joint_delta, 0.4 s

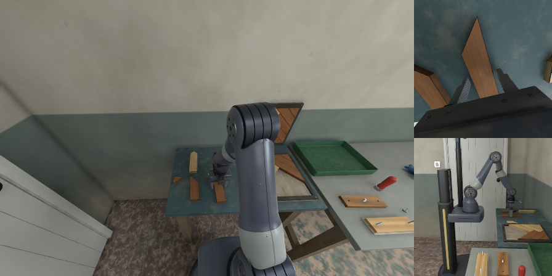R joints -10 41 106 0 33 6, 428 68 26, -1 0 -100, 8 -100 0, 63. Torso joints 500. Base. Camera 25 150 733, 75 -3 -66, -4 -100 0

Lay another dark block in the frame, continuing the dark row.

R499501500499499501474 B500500500
